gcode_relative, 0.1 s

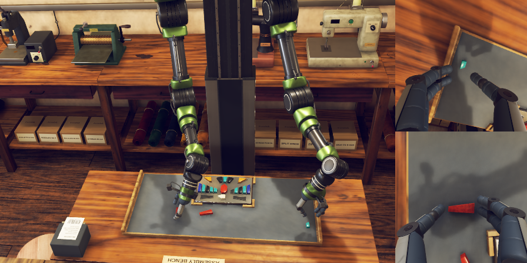R 575 -200 903, -6 -42 -90, -100 -1 7, 59, tips 0 -39 145, 12 38 147, -12 37 146. L 623 343 957, 0 0 -100, 23 -97 1, 34, tips 0 26 145, 12 -25 146, -12 -25 147. Base. Camera 1913 122 2356, -78 -12 -61, -10 99 -7

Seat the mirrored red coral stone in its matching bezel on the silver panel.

T1 G91 G1 X0.4 Y0.2 Z-1.4 A0.0 B0.0 C0.0 S49.6
T2 G91 G1 X0.0 Y0.0 Z0.0 A0.0 B0.0 C0.0 S33.2
